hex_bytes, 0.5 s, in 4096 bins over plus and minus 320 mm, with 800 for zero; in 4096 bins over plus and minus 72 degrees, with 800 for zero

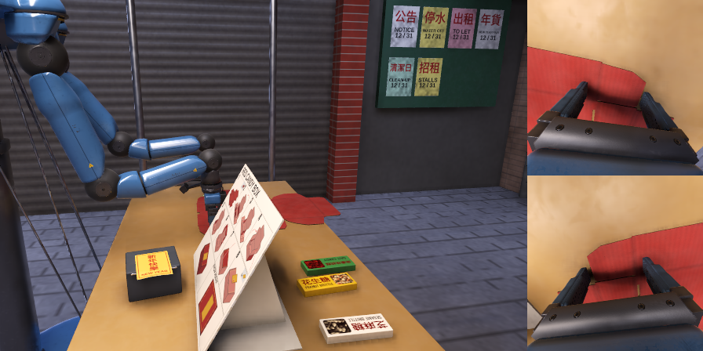R -165 487 1179, 1 100 5, -19 -5 98, 94. L -223 488 1479, 2 100 -4, -19 4 98, 94. Base. Camera 502, 0 26 97, 100 -1 0

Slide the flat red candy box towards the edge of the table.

80B82C8038008008000048097D5803800800800000800800800
